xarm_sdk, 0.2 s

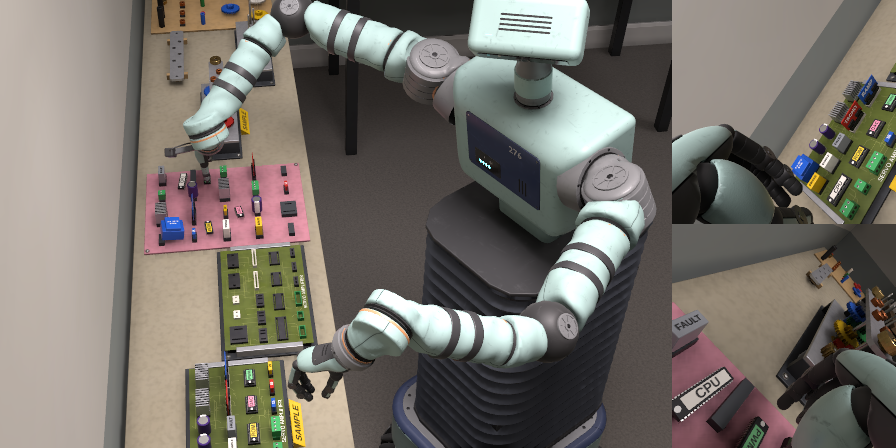R 436 -552 837, 0 0 -100, -49 -87 0, 25, tips 12 13 105, 13 65 105, 6 36 62. L 680 200 1025, 0 0 -100, -71 70 0, 10, tips 13 -28 105, 18 -51 105, 4 -51 106. Base. Camera 1195 930 2160, -44 -59 -67, -80 60 0
right.set_servo_cartesian([435.6, -552.2, 837.4, -179.8, -0.1, -29.6])
right.set_gripper_position(267)
right.move_thumb(12.5, 12.8, 104.7)
right.move_index(12.5, 65.3, 105.2)
right.move_middle(5.7, 36.1, 62.0)
left.set_servo_cartesian([680.5, 199.6, 1024.6, 179.9, 0.1, -134.7])
left.set_gripper_position(107)
left.move_thumb(12.8, -28.0, 104.7)
left.move_index(17.8, -50.6, 105.2)
left.move_middle(3.6, -51.0, 105.5)
base.move(0.0, 0.0, 0.0)

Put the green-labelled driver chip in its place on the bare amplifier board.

right.set_servo_cartesian([435.9, -548.8, 826.8, -180.2, 0.6, -29.6])
right.set_gripper_position(266)
right.move_thumb(12.3, 12.6, 104.7)
right.move_index(12.5, 65.5, 105.2)
right.move_middle(5.7, 36.1, 62.1)
left.set_servo_cartesian([680.6, 199.4, 1024.5, 179.9, 0.1, -134.7])
left.set_gripper_position(106)
left.move_index(17.7, -50.9, 105.8)
left.move_middle(3.6, -51.1, 105.6)
